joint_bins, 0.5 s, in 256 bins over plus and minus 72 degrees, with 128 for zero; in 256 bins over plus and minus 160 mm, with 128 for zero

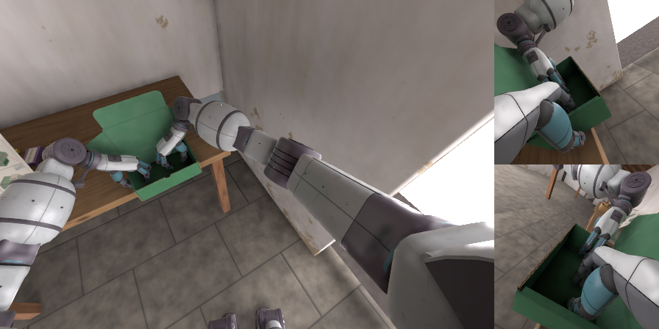R joints 62 -2 -61 50 80 -74 -77, 673 216 23, 0 1 -100, -39 92 1, 34, tips 21 31 153, 29 85 154, 5 86 155. L joints 23 41 -11 90 72 -77 -59, 594 366 30, -2 3 -100, -41 91 3, 35, tips 21 -35 153, 30 -90 155, 5 -91 155. Torso joints 554. Base. Camera 117 -11 743, 57 -8 -82, -14 -99 0

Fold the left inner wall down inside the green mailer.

128 128 128 128 128 128 128 76 128 128 128 128 128 128 128 128 128 128 128 127 127 126 128 128 59 128 125 128 128 128 128 128 128 128 128 128 128 128
